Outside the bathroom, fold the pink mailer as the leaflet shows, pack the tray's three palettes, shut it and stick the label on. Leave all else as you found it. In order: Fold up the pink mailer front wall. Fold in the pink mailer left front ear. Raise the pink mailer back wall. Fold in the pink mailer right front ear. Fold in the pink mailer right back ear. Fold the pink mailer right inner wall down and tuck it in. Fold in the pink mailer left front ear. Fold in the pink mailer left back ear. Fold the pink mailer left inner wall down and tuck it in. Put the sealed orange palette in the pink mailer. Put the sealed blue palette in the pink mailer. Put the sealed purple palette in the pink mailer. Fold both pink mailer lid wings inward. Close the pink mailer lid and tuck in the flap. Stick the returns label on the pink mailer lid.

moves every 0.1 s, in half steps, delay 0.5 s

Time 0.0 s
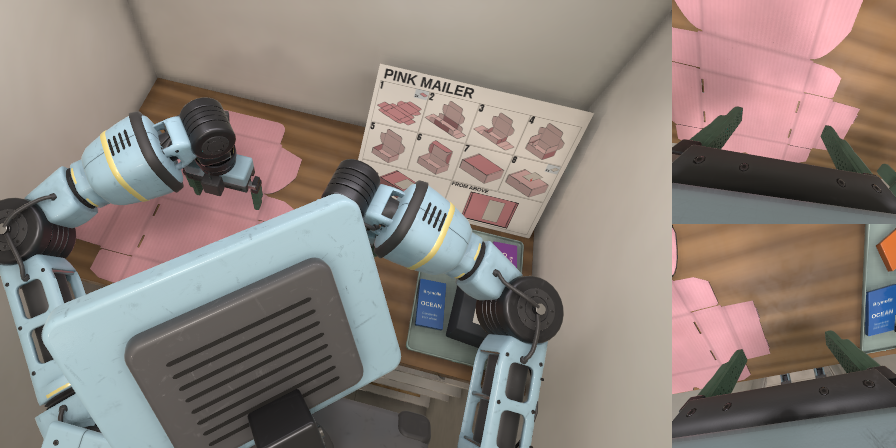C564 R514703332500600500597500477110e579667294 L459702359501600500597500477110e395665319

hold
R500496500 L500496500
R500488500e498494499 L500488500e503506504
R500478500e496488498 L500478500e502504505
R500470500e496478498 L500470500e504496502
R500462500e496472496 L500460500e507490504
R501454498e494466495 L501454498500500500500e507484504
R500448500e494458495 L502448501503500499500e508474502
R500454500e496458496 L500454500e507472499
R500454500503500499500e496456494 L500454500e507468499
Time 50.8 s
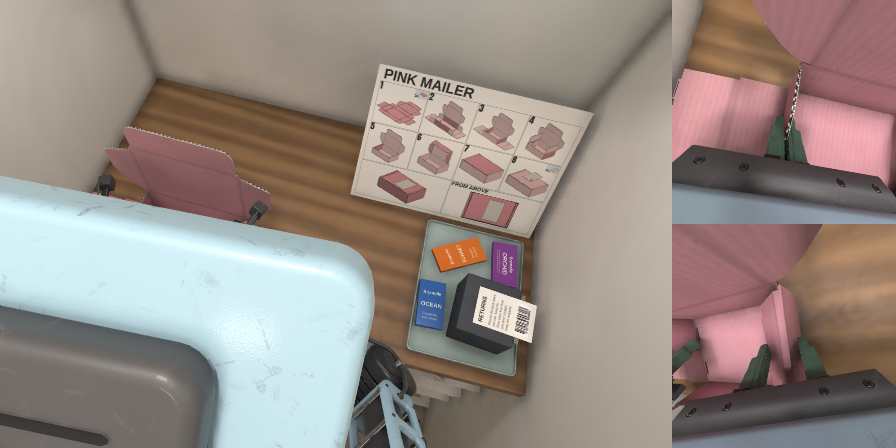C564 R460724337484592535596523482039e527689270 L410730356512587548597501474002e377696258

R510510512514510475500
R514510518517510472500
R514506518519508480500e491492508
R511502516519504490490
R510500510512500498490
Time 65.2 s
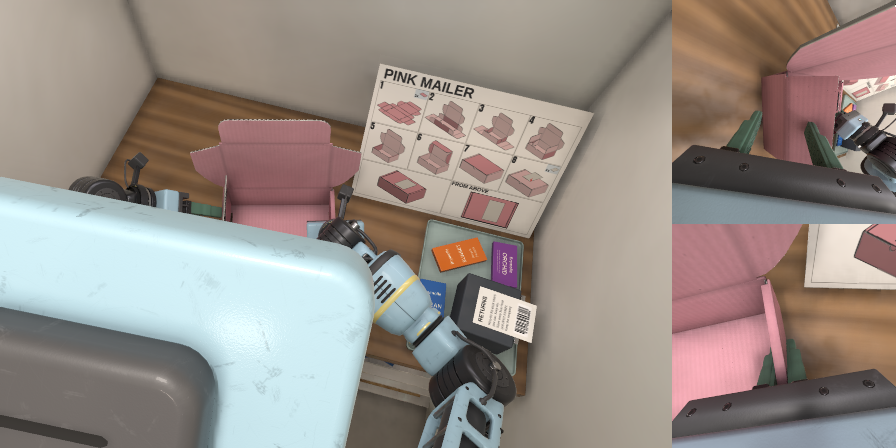C564 R511729358498583556600499505009e561678268 L451711353566571524575437481060e396694267

L500502500498500502505
L506516501495496507500
L517534503493492516493
L517536503494492522500
L511526502494494523490
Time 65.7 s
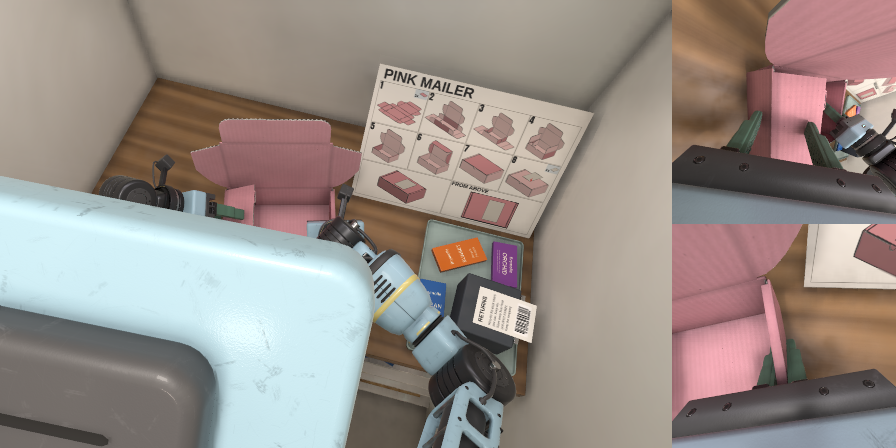C564 R511729358499583555600499505009e561678268 L459714354564574523577439483060e402693270

L506522499494494522500
L507518497494494522500
L507516497495496515500
hold
hold
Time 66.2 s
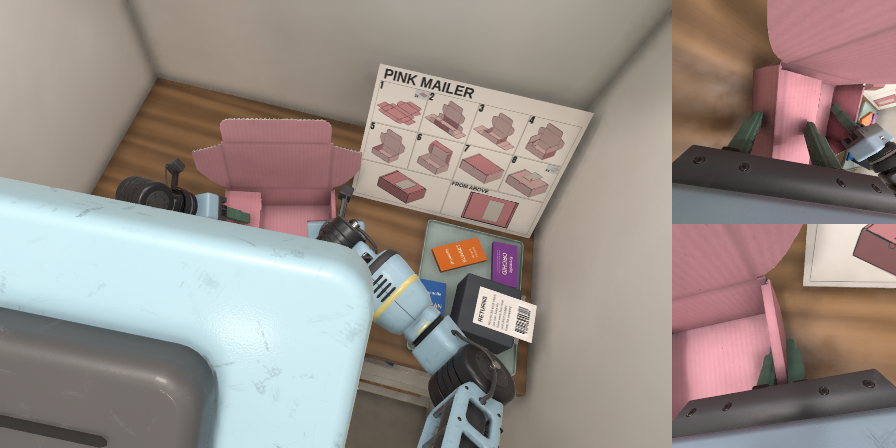C564 R512730358499584555600498504009e561678268 L460720354553582522585448490054e405692271

hold
L502512498502498510492
L500518498506496521490
L500518498508496523490
L504514497510496519494
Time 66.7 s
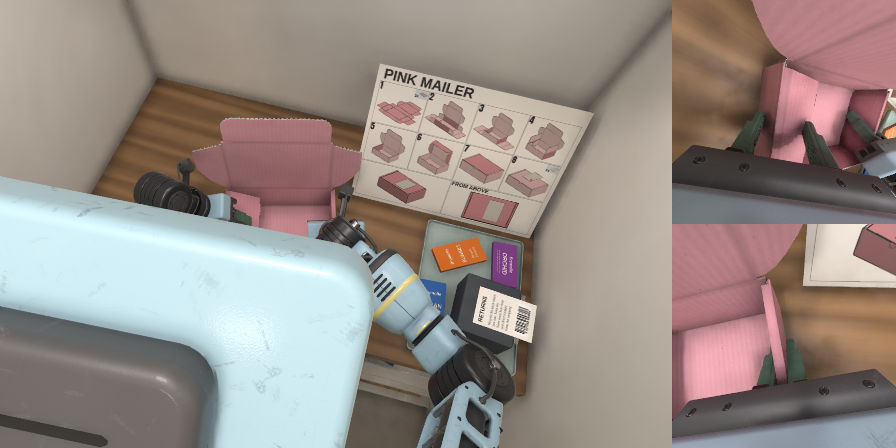C564 R512730358499584554600498504009e561678268 L460722354540589521591460495054e407690273

L502512498509494517496
L502512498509494517497
L500512500511496516500
L499514504513494516500
L497514507513494516500
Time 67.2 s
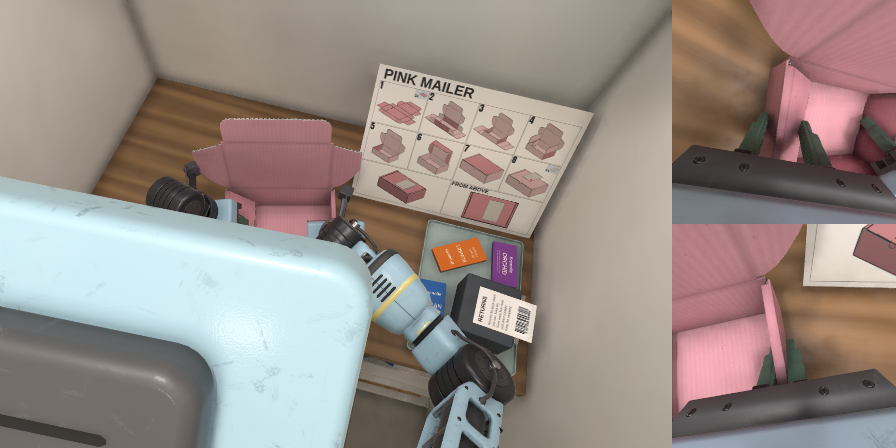C564 R512730358499584555600498504009e561678268 L459724354526593527596474496040e408690273

L496514511513492516497
L493512518518490519496
L494510522523488522500
L492506522523492516503
L492502520520498506490
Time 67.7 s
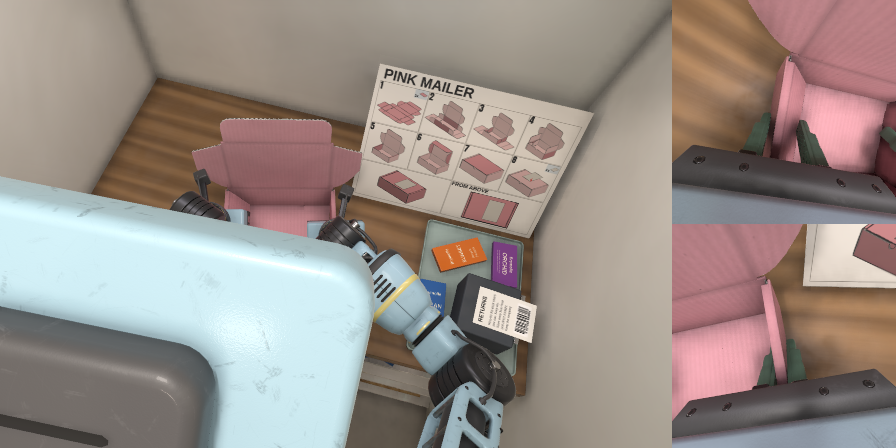C564 R512730358499584555600498504009e561678268 L458726354509592539600490499037e409691271

L490500512512500500490
L491498506506502497464
L493500503
hold
L504504499498498502500
